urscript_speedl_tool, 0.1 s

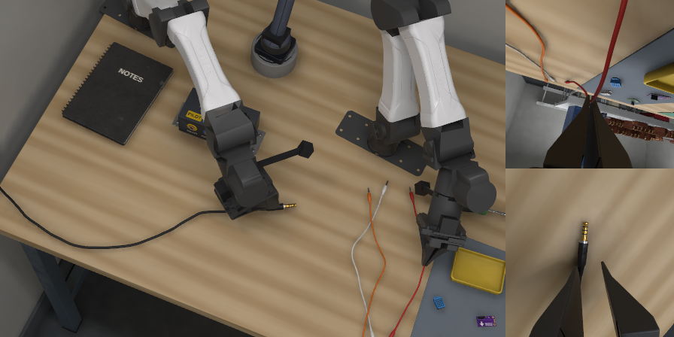R 115 1440 687, 26 96 -14, 43 -24 -87, 27. L 402 1433 564, -15 67 -73, 99 6 -15, 3. Camera 1492, 5 89 46, 100 -5 0

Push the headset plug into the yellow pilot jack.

speedl(in_tool([0.021, 0.004, 0.012, 0.09, -0.09, 0.65]), a=5) # right
rq_move(163) # right
speedl(in_tool([0.000, 0.000, 0.000, 0.00, 0.00, 0.00]), a=5) # left
rq_move(252) # left
